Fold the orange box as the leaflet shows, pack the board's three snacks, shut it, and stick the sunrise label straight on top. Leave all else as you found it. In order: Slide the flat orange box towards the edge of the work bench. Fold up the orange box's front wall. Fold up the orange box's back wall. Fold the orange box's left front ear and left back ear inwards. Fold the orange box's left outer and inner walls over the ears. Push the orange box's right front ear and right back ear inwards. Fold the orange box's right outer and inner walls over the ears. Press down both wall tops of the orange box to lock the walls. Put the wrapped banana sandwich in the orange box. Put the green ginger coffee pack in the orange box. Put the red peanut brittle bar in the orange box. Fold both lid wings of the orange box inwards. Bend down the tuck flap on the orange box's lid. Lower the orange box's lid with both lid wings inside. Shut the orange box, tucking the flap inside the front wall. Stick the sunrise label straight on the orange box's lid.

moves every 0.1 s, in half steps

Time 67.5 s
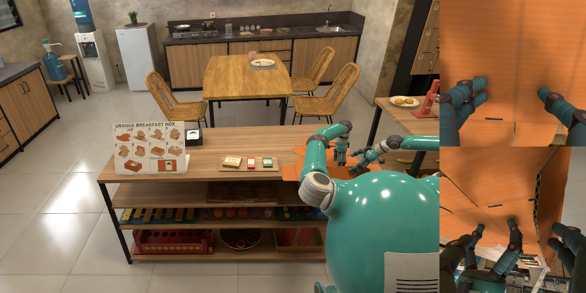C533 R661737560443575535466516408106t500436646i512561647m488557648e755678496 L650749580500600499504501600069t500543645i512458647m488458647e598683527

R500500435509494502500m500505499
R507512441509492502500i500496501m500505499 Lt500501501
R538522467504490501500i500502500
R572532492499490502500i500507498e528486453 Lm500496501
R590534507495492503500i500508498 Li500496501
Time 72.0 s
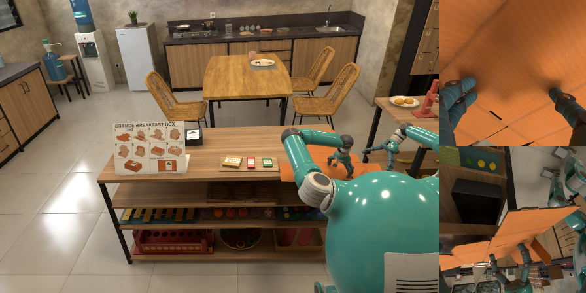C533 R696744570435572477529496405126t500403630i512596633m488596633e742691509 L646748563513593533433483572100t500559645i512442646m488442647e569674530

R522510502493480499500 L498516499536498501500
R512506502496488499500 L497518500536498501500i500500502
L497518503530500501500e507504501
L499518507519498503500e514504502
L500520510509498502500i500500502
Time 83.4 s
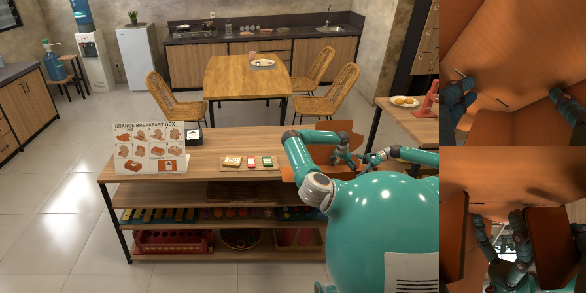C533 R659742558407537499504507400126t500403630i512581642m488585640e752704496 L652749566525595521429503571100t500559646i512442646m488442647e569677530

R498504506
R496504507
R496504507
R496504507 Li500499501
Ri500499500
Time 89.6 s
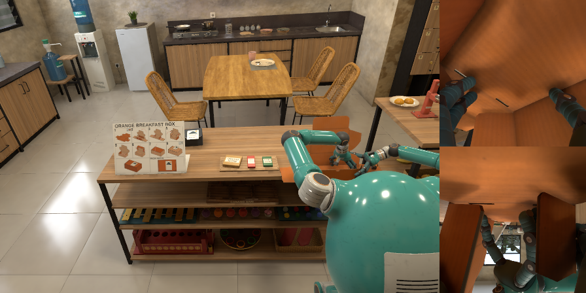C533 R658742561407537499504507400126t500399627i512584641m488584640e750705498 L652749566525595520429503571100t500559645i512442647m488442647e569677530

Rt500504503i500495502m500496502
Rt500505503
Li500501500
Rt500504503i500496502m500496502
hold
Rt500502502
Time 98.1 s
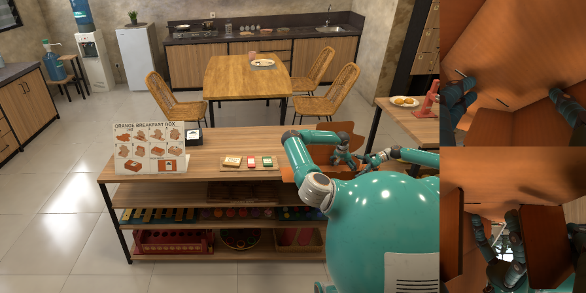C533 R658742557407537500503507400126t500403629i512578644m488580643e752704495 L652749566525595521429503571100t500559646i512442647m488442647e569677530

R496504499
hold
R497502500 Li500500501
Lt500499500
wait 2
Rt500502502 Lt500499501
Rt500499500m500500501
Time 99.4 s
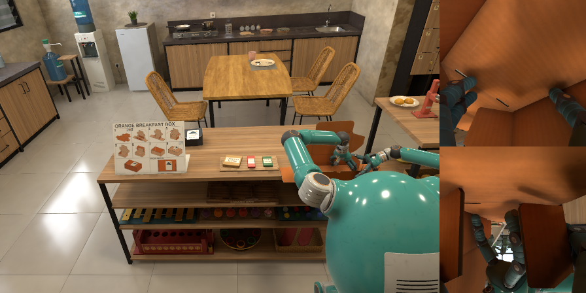C533 R658742557407537499504507400126t500400628i512570646m488582643e752704495 L652749566525595520429503571100t500559646i512443647m488442647e569677530

Ri500500501
hold
Ri500498501m500498501
Rt500504503i500497501
Li500498500
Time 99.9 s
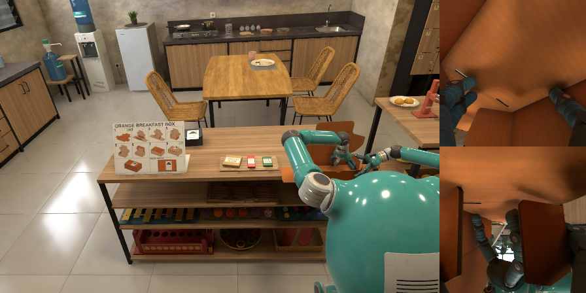C533 R658742557407537499503507400126t500403630i512570647m488577645e752704495 L652749566525595520429503571100t500559646i512442647m488442647e569677530

hold
hold
R496504502t500502501i500499500
Ri500497501m500498501
Rt500503502i500496501m500496501 Lt500500499
Lt500500499
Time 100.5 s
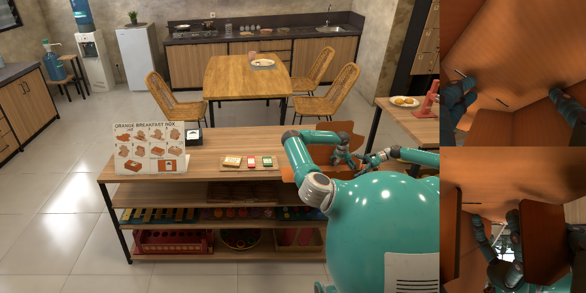C533 R658742557407537499504507400126t500403629i512569647m488575645e752704495 L652749566525595520429503571100t500559645i512442646m488442647e569677530

Rm500498501 Lt500501500
Rt500504503m500501500 Lt500500501
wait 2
R496504502t500501501i500499500
R497504503t500496497i500501499m500493501
Rt500497498m500491502 Li500497501
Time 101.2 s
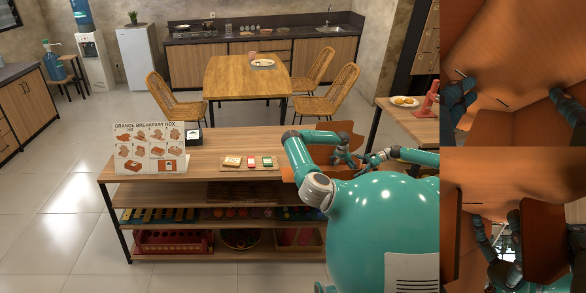C533 R658742557407537499504507400126t500402629i512570647m488575646e752704496 L652749566525595520429503571100t500559645i512442646m488442647e569677530

Rt500503502i500495501m500494502
Rt500506505i500495502m500499502
hold
Rm500500501
R496502502m500498500 Li500497500
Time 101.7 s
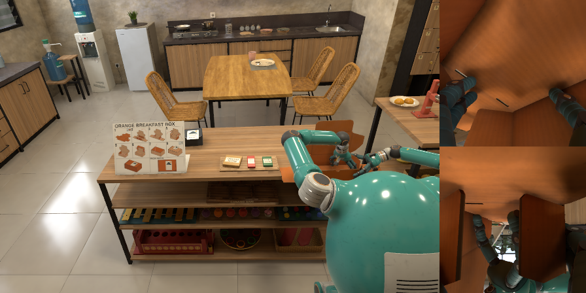C533 R658742558407537499504507400126t500402629i512568647m488572647e752705496 L652749566525595520429503571100t500559645i512442647m488442647e569677530

Ri500498501
Rm500499500
Rt500504503i500497501 L498520499
Ri500496501 L498486496
L497446495
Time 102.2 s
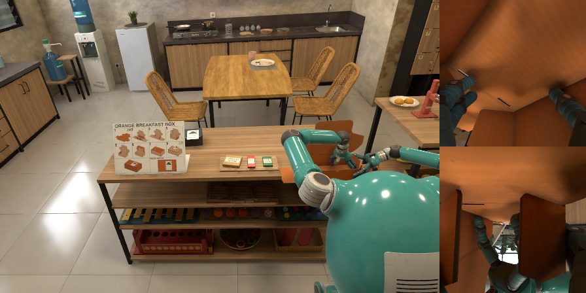C533 R658742558407537499504507400126t500404630i512568647m488571647e752705496 L651746566524595519430504571101t500559646i512440647m488442647e569676530

R498502499 L495412496i500500499
Rt500503502i500495501m500499500 L489412491500502500500t500502500i500500499m500498500
R500502500m500495502 L472432487500508500500
R500502503t500504503m500494502 L450452485500512500500t500505500i500496500m500495500
R500502503t500504503i500495502m500494502 L427476481503516500500m500495500
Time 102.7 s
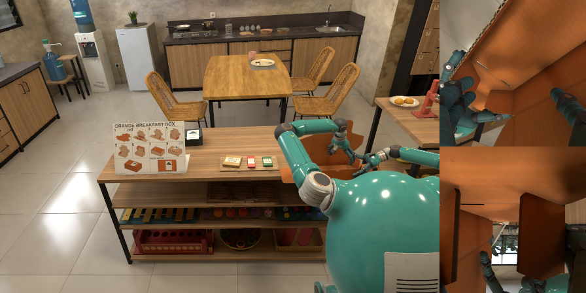C533 R658742558407537499504507400126t500405631i512568647m488569648e752705496 L645728563525595518433503575105t500561646i512440646m488440647e560666528

R502502504t500505503i500494502 L413488480503520500500
R502502504t500506504i500492502m500495501 L407496477503522500500t500505499i500495500m500495499e407496467
Rt500506504i500491501m500495501 L409496479501524498500t500503499i500497500m500497499e408496460
R500502503t500506504i500490501m500494501 L412498481501524498500t500507500i500493500m500493500e414500457
Rt500507505i500490502m500494501 L415500484503522497500t500502500i500498500m500497500e423504455
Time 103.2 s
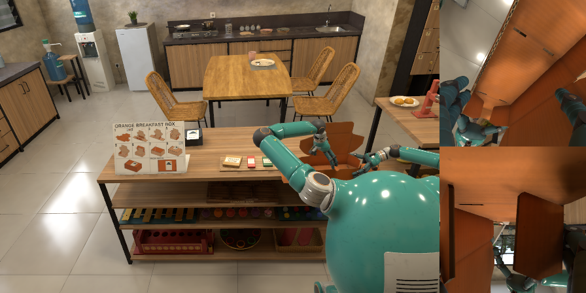C533 R658742559407537499504507400126t500408633i512565647m488564649e751705496 L618726557531594516452501588121t500570645i512431646m488431647e535665518

Rt500511507i500484501m500490500 L422502487502520494500t500506501i500493500m500492500e426508452
Rt500522513i500475500m500482499 L427502494504522493500t500502500i500498500m500498500e433508449
Rt500522512i500475499m500483498 L432510498503522490500t500509498i500492498m500492498
Rt500523511i500476499m500485498 L438510503504522485500t500503499i500498500m500498500
Ri500478499m500489499 L441514508504522483500t500512494i500492496m500492496
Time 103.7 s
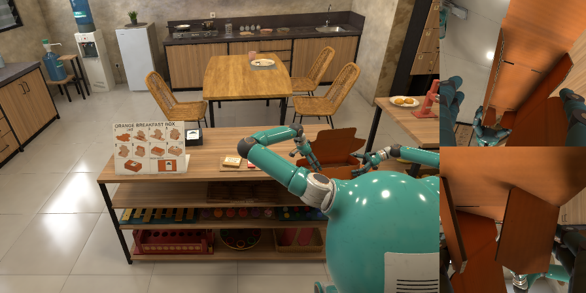C533 R659741559407537500503508400122t500415639i512557647m488552647e752704496 L601727555541590512469501595126t500574645i512424645m488424646e517668505

Rt500520509i500478500 L444516514505522481500t500506497i500499499m500499499
Ri500477500m500490501 L449518515504522480500t500514491i500491494m500491494
L450518513503520481500t500502499i500499499m500499499
Rt500521507i500473497m500483499 L457518514504518483500t500507495i500491494m500491494
Ri500472497 L464522515504518483500t500497502i500500501m500500501
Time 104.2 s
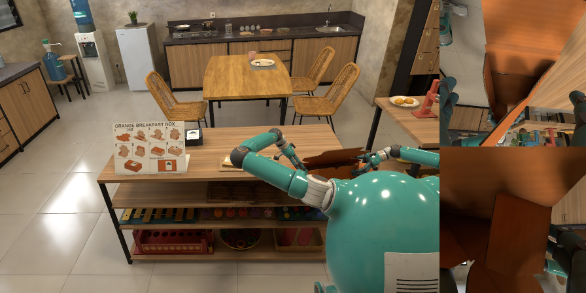C533 R659742559407537500503507400104t500426645i512548647m488544647e752704496 L587732558560580505490501600126t500586639i512417641m488417641e509674496

Rm500484498 L474526515504516483500t500506496i500492495m500492495
Rt500514504i500482499m500492500 L485530518503514484500t500502499i500497498m500497498
Rt500510503i500486500m500496500 L492532519502512486500t500511492i500488492m500488492
Rt500508503i500488500m500499500 L496530517500510487500t500509492m500490493
Rt500506502i500490500m500499500 L498518512499506492500t500507494
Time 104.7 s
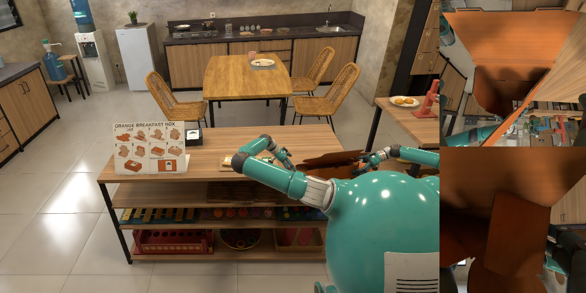C533 R659742559407537499504507400103t500426645i512548647m488544647e751704496 L584739562570571499501500600126t500594633i512407635m488407635e509682498

Rt500505502i500490500m500499500
Rt500504502i500491500 Lt500501499
Ri500492500
Rt500504502m500499500
Ri500493500
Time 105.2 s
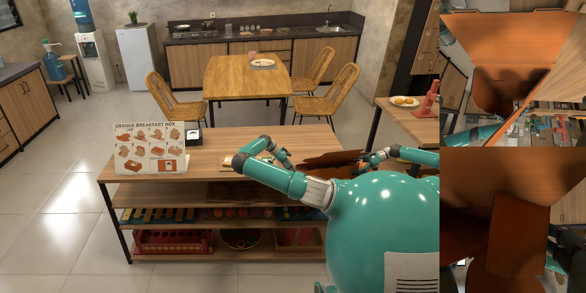C533 R659742559407537499504507400106t500424644i512549647m488546647e751704496 L584739563571571498502500600126t500597630i512404633m488404632e510683498

Rt500504502
hold
Rt500503501i500495500m500499500
R499502502t500501500i500498500
Rt500499500i500501500m500501500
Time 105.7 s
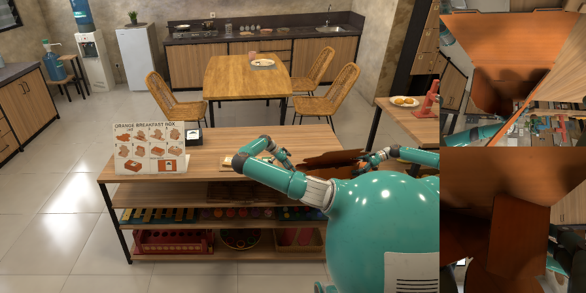C533 R659742559407537499504507400108t500423644i512550647m488547647e751705496 L583739563571571498502500600126t500597630i512404633m488404632e510683498

R499502504t500498500i500502500m500502500
Rt500497500i500503500m500503500
R500502503t500497499i500504500m500505500
R500502503t500492496i500517501m500523500
Rt500485489i500528496m500535494
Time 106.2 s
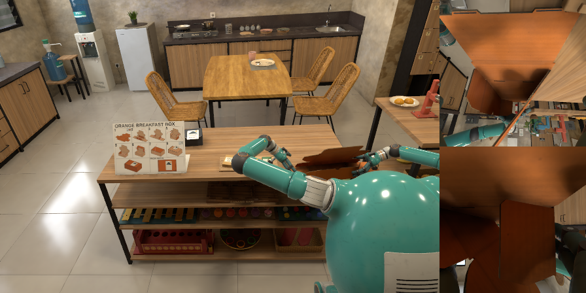C533 R659742560407537499504507400126t500416641i512563648m488563648e751705497 L583739563571571498502500600126t500597630i512404633m488404632e510683498

R500502503t500486489m500533492
Rt500489490i500513496m500514495
R500500503t500494493i500503499m500499500
R500500503m500494502
R500502503t500502500i500499500m500495502
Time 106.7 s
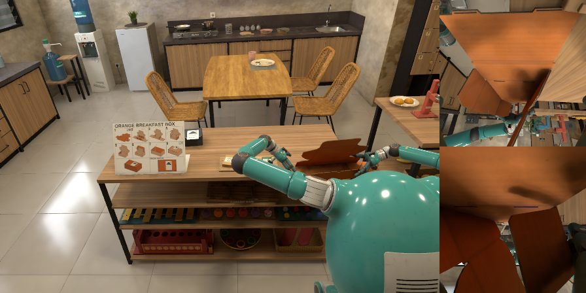C533 R659742560407538499504507400126t500402629i512580644m488581643e750705497 L583739563571571498502500600126t500597630i512404633m488404632e510683498

R502502504t500507506
Rt500509509
R500502503t500509508
R500502503t500512509
Rt500504502i500494503m500493503
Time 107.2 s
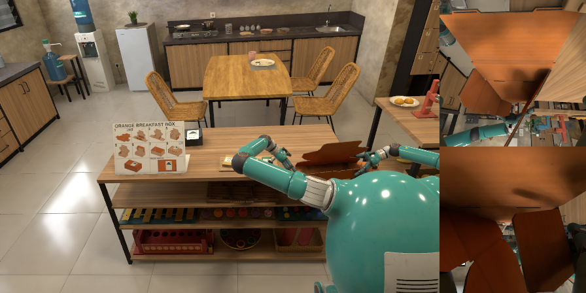C533 R659742561407538499504507400126t500414639i512580644m488581643e750705497 L584739563571571498502500600126t500597630i512404633m488404632e510683499

Rt500500499m500492503
Rt500501500i500491504m500488505
Rm500492504
Rt500504502i500495502
Rt500504502i500496501m500496502
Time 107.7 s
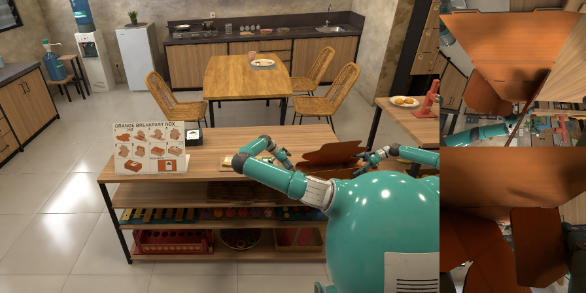C533 R659742561407538499504507400126t500416639i512570648m488572647e750705498 L584739563571571498502500600126t500597630i512404633m488404632e510683498

Rm500496502
Rt500504502i500496500m500494501
Rt500505503i500496500m500493501 L502510488502498501500
Rt500506504i500494499m500491500 L506532458505492507500e479480469
L507548435507490511500e472480459
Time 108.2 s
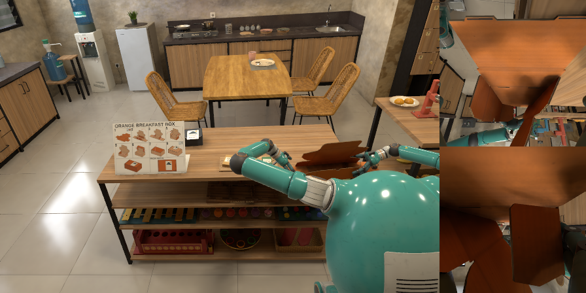C533 R659742561407538499504507400126t500422643i512564648m488565648e750705498 L584744557568573503498498600126t500597630i512404633m488404632e508681496

Rm500498499 L507548435507490511500e475486461
Rt500501501i500499500m500501499 L507548451504492508500e487492479
L505538475502496504500e497502495
Ri500501500 L501530493500498503500
L500530497
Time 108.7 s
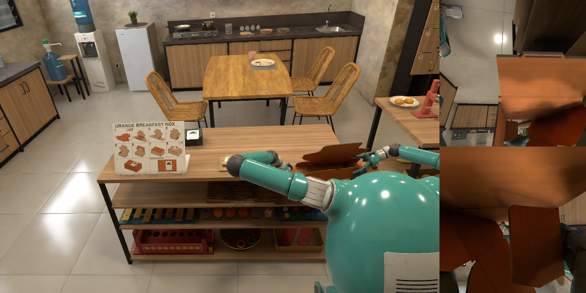C533 R659742561407538499504507400125t500422644i512565647m488565647e750705498 L585755548564576508493495600126t500597630i512404633m488404632e504680491

R499500502500498497500 L500524500
R498502506499498494500 L498518499
R497500513500498490500t500499500i500501500m500501500 Lt500498502
R497500516500496487500t500497499i500502500m500502500 Lt500497503
R497500516500496487500t500499500i500500501m500500501
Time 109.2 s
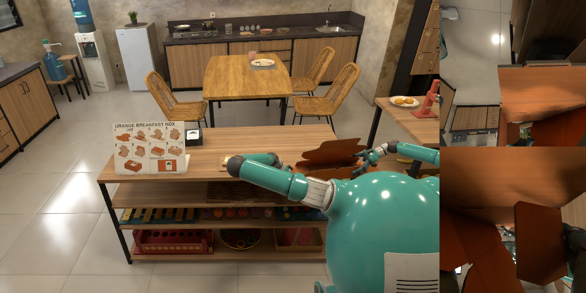C533 R659742563411545497507507401126t500420643i512568646m488568646e748703500 L586756548564576511494491599126t500599628i512404633m488404632e504681490

R497500516500498487500t500498499i500500501m500501500 Lt500496504
R497500516502498486500t500495497i500507500m500507500
R496500515502496486500t500485489i500518492m500519492 Lt500495504
R497500513502496488500t500494496i500511497m500511497
R498500514502498488500t500489491i500514492m500515491 Lt500494504
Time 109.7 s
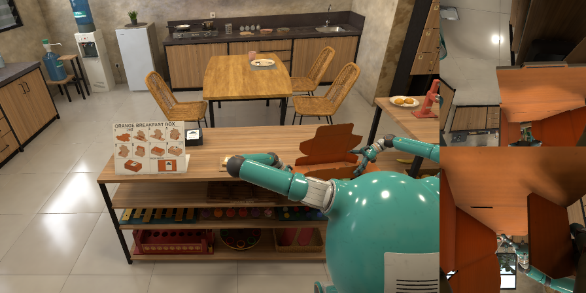C533 R659742567417555495511508401126t500410636i512583642m488584641e745698505 L585756548564576511494491599126t500599629i512404633m488404632e504681490

R498500514500498487500t500499498i500502499m500506497
R498500514500498487500t500491491i500507494m500512491
R498500512500498490500t500487486i500510492m500515488 Lt500494505
R499500507501498493500t500486485m500514488
R499500502t500490489m500510491 Lt500493505
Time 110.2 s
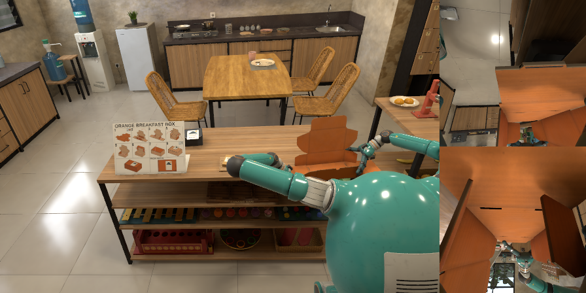C533 R659742569422563494513507401126t500400626i512594634m488599631e742695508 L585756549564576511494491599126t500598629i512404633m488404632e504681490

Rt500494494i500501499m500506494
Rt500502503i500496503m500498502
Rt500503504m500497503 Lt500493505
Rt500504504
R496500499m500496503
Rt500503502i500497501m500494503
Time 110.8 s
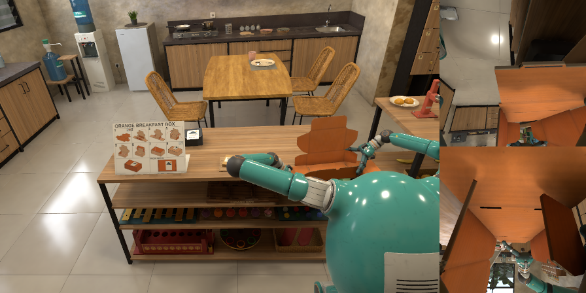C533 R659742569422563494513507401126t500403629i512591636m488598632e742695508 L585756549564576511494491599126t500598629i512404633m488404632e504681490

Rm500495503 Lt500492506
Rt500502502
Rm500497502
Rt500500501i500501500
Rt500499500 Lt500492506
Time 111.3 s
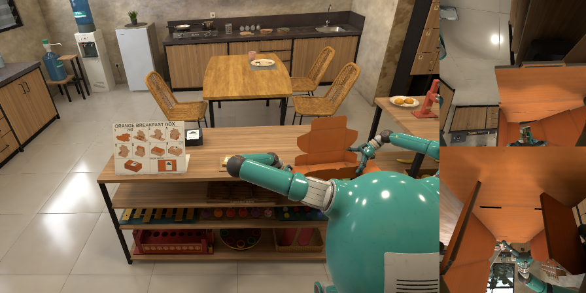C533 R659742569422563494513508401126t500404631i512589636m488595633e742695508 L585756549564576511493491599126t500598630i512404633m488404632e504681490

Rt500499499i500501499m500498501
R494502501497500503500t500499499i500501499m500499501 Lt500491506
R493500499498500509500
R492500501497500513500
R490502500497500513500m500499500
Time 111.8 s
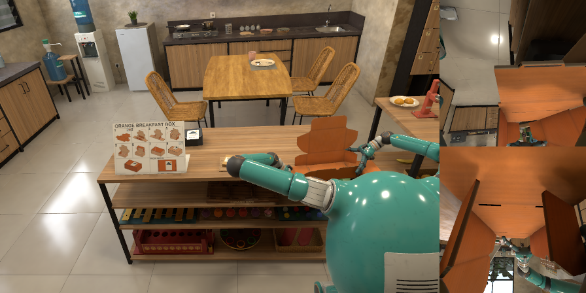C533 R658742569418557493513508401126t500402629i512591636m488596633e742697508 L585756549564576511493491599126t500597630i512404633m488404632e504681490

R490502500498500512500
R490502500497500510500t500502502i500505497m500499500e496508499
R491504498495500512500t500503503i500504498
R491504498497502513500t500500501
R491506498497502513500t500501501i500495503m500497502
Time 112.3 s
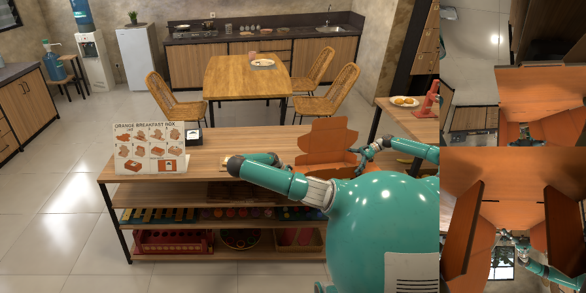C533 R657741568412548493512508401126t500402630i512595633m488594633e742700507 L585756549564576511493491599126t500597630i512404633m488404632e504681490

R491506498497500510500t500503502i500493504m500496503
R494506495498500509500 L501512496490502500500
R499502492498502506500t500504503i500495503m500494504 L501512498490504500500
R505502488498504506500m500495503 L503512500490506500500
R506502489498506506500 L504512498490506500500
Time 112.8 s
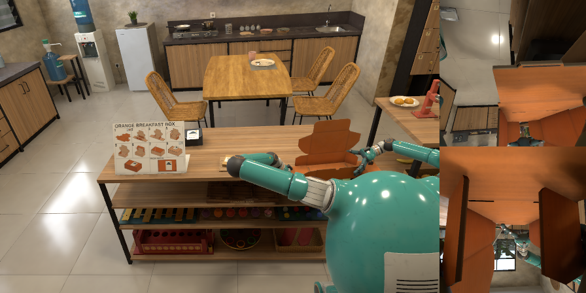C533 R657742566409541494510507401126t500406632i512587638m488590636e743704504 L585756549564576510495490599126t500597630i512404633m488404632e505681491

R506502489499504504500t500503502i500497502m500497502 L506512499490506500500t500492505
R506500489499504504500 L506512499490508500500
R506500489499504504500m500497502 L503512500490508500500
R505502491500504503500t500502501i500498501 L503512500490508500500
R503502490500504500500m500497501 L503512500489508501500
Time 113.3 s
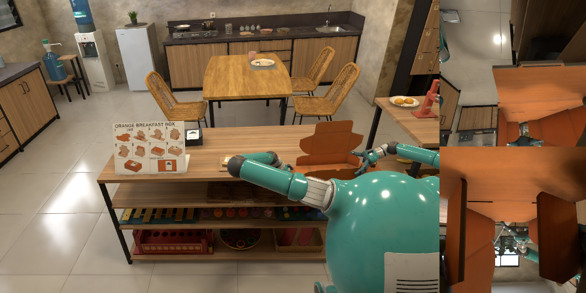C533 R658742563408539498506507400126t500409634i512584640m488587638e748704500 L585756550564576508499490600126t500597630i512404633m488404632e505682492

R503500490499504502500t500501501m500498501 L503512500489508501500
R503502490500504503500i500499501 L503512500490508500500
R502502491500506503500 L503510500
R502500494t500502502i500499501m500499501 L500492497489506501500
Rt500503502i500498501m500498501 L498468493
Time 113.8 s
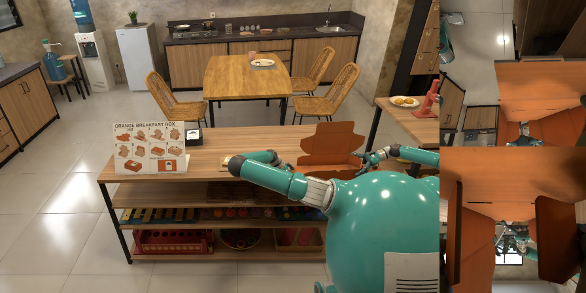C533 R659741561407537501502507400126t500410635i512584640m488586638e751704497 L585754550564577503503493600126t500593633i512404633m488404632e506682493

Rm500497502 L495450512491502498500
Ri500497502 L494444539492502494500t500503499
Rm500497502 L493450562491502490500t500506496
L494454576490500487500t500507496
Rt500501501i500498501 L497470557t500504497
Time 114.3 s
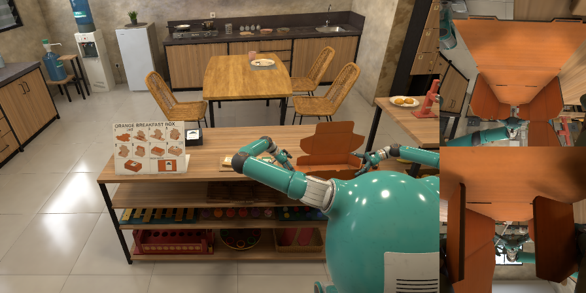C533 R659741561407537501502507400126t500411636i512582642m488584640e751704497 L584740563570571498504500600126t500596631i512404633m488404632e510683498

Ri500498501 L499486523498500496500
Rt500502501 Lt500501499
Rt500502501i500498501m500498501 L500502500
hold
Ri500497501 L500502500
hold
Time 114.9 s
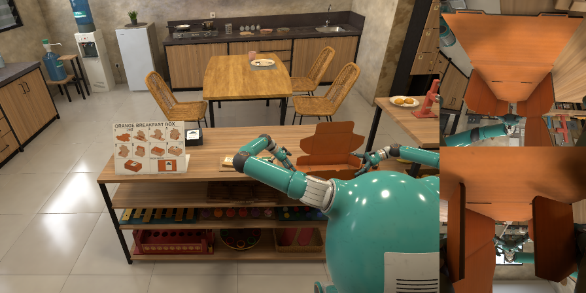C533 R659741561407537501502507400126t500413637i512581642m488583640e751704497 L584740564571571497504500600126t500597630i512404633m488404632e511683500

hold
Ri500499501 L498502499
hold
hold
Ri500498501
hold
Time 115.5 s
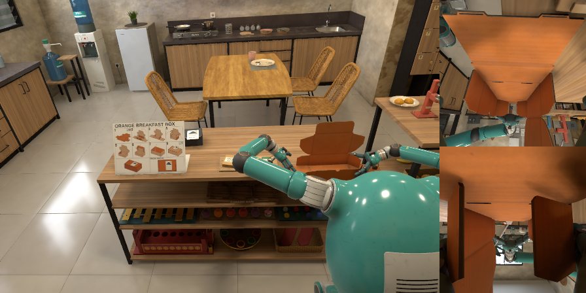C533 R659741561407537501502507400126t500413637i512581642m488583641e751704497 L584740564571571497504500600126t500597630i512404633m488404632e511683500

L510504500500500497500
L544516497499504489500
L563522496498506483500
L543514499
Rm500499501
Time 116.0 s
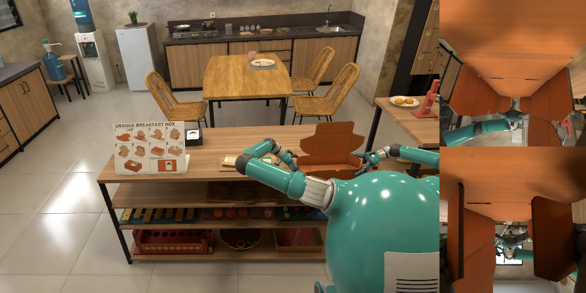C533 R659741561407537501502507400126t500413637i512581642m488583641e751704497 L593743564576565495507501600126t500597630i512404633m488404632e514688503

L500500500501500498500
hold
Ri500498501
hold
Rm500498501 Lt500498501i500501500m500502501
Rt500501501 L500502500500500503500t500497502i500501501m500503502
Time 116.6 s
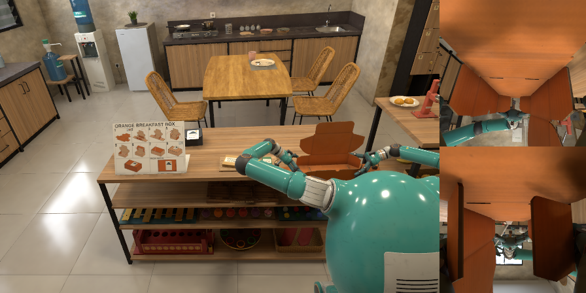C533 R659741561407537501502507400126t500413637i512580643m488583641e751704497 L593743564576564495507500600126t500596631i512405633m488405633e514689503

L500504500501500506500t500500501i500500499m500501501
Ri500498501 L500506500501500506500t500497503i500505503m500505503
L500506500501498506500t500496504i500506504
Ri500497501m500498501 L501506498501498506500t500493505
Rt500502501 L501506498501500506500t500494505i500506504m500505504
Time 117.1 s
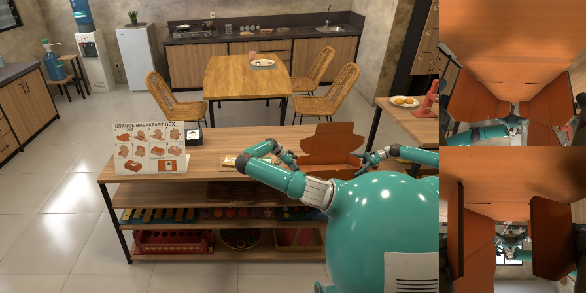C533 R659741561407537501502507400126t500413638i512579643m488582641e751704497 L593745563573568496506500600126t500591636i512410637m488410636e514688503

L502506501501500506500t500494505i500506505m500505504
L502506501501500506500t500494504i500506504m500505504
Lt500495503i500506504m500503502
Lt500493503i500504501m500505502
L500502500
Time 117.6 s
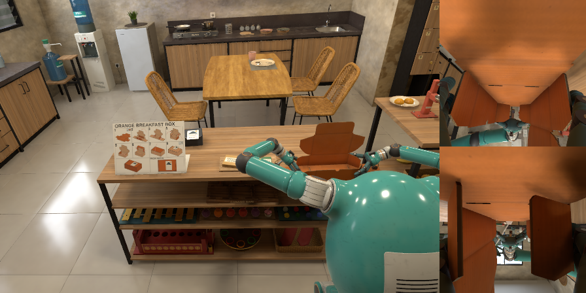C533 R659741561407537501502507400126t500414638i512579643m488581642e751704497 L593746564571570496506500600126t500582641i512418641m488415640e515687504

Lt500494503i500503501m500505503
Lm500503502
Ri500498501
hold
L500500500m500502501
hold
Li500501501
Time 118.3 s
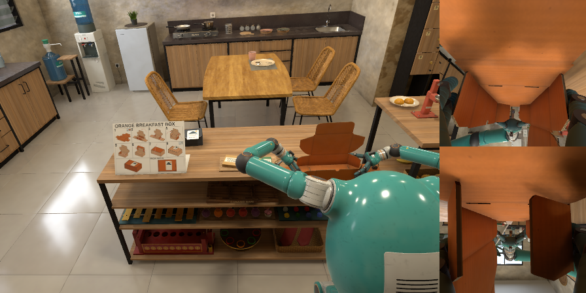C533 R659741561407537501502507400126t500414638i512578643m488581642e751704497 L593746564571570496506500600126t500578643i512420642m488418642e515687504

Lt500499501m500502501
L500498500
Lt500498501i500502501m500503502
Lm500503502
Lt500498501i500502501
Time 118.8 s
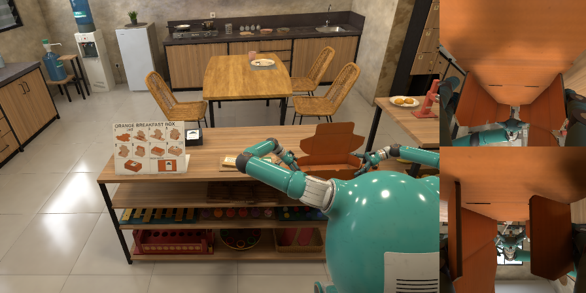C533 R659741561407537501502507400126t500414638i512578643m488581642e751704497 L593746563571570496506500600126t500576644i512422644m488420643e514687504

Lt500498501
Li500502501m500502501
Rt500499500 L502500501t500498501i500502501m500503501
Lt500498501
L503500500t500496502i500504502m500506503
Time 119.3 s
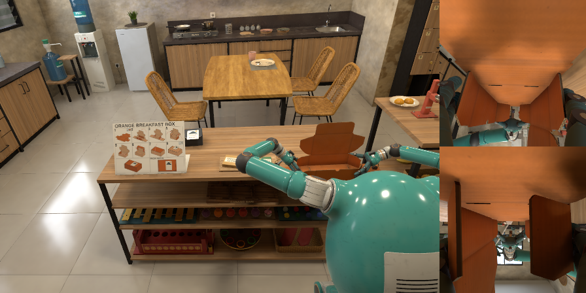C533 R659741561407537501502507400126t500413638i512578643m488581642e751704497 L593745564571570496506500600126t500575645i512424645m488422644e515687504

Rt500502501m500498501 L506500499499502502500t500495503i500504503
L506500499t500494502i500505502m500505503
L506500499t500492502i500507503m500507504
L506500499500502500500t500493501i500507502m500507503
L507500501t500493501i500506502m500508503
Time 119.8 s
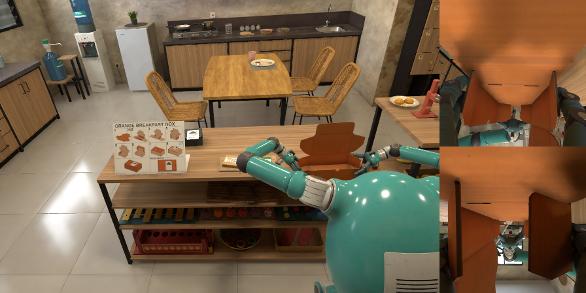C533 R659741561407537501502507400126t500414638i512578643m488580643e751704497 L594745564570571495507500600119t500567648i512432648m488429648e515687505

Ri500498501 L507500501t500493501i500505502m500507502
L508502499500502500500t500493501i500505501m500506502
L508502499t500493501i500505501m500507502
L508500499500502500500t500493501i500506501m500507502
L506500499t500492500i500506501m500508501
